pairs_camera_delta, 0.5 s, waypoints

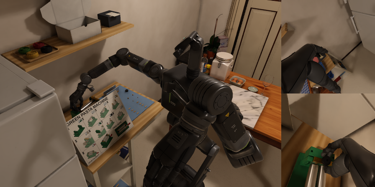R -437 103 1433, 1 79 62, -73 42 -53, 20, tips 8 28 124, 31 58 126, 12 67 125, -10 41 62, -22 41 56. L 64 192 519, 2 79 61, 77 -40 50, 96, tips 15 12 123, 21 -106 124, 4 -106 125, -13 -107 122, -28 -104 102. Base. Camera 1090, -2 -79 -61

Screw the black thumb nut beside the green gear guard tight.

R: position x=+0 y=+0 z=+0 grip=-17 thumb thumb_x=+8 thumb_y=+12 thumb_z=-3 index index_x=-7 index_y=-4 index_z=-2 middle middle_x=-3 middle_y=-10 middle_z=-2 ring ring_x=+0 ring_y=+0 ring_z=-1 little little_x=+0 little_y=+0 little_z=+0 | L: rotation rx=+0.2 ry=-0.2 rz=+0.2 | base forward=+0 left=+0 turn_left=+0.0
